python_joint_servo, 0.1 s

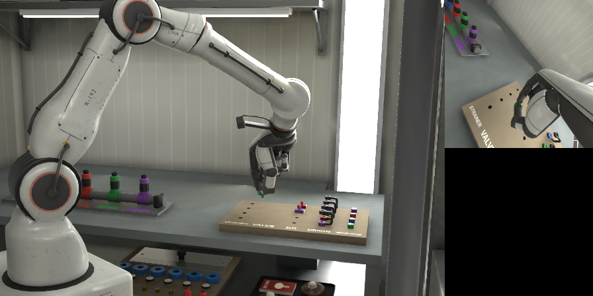R joints 17 23 97 25 68 -117, 640 -35 75, 0 0 -100, 53 85 0, 0, tips 24 50 155, 26 79 157, 10 64 89, -15 60 79, -31 59 72. Torso joints 459. Base. Camera -445 -993 472, 69 70 -19, 71 -70 1
arm.servo_j([0.294, 0.404, 1.691, 0.436, 1.179, -2.033])
arm.gripper.move(0.000)
arm.move_thumb(0.024, 0.050, 0.155)
arm.move_index(0.026, 0.079, 0.157)
arm.move_middle(0.010, 0.064, 0.089)
arm.move_ring(-0.015, 0.060, 0.079)
arm.move_little(-0.031, 0.059, 0.072)
torso.move(0.459)
base.move(0.000, 0.000, 0.000)

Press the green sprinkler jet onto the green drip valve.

arm.servo_j([0.198, 0.254, 1.871, 0.511, 1.021, -1.868])
arm.move_thumb(0.025, 0.059, 0.151)
arm.move_index(0.028, 0.071, 0.153)
arm.move_ring(-0.015, 0.061, 0.079)
arm.move_little(-0.030, 0.059, 0.072)
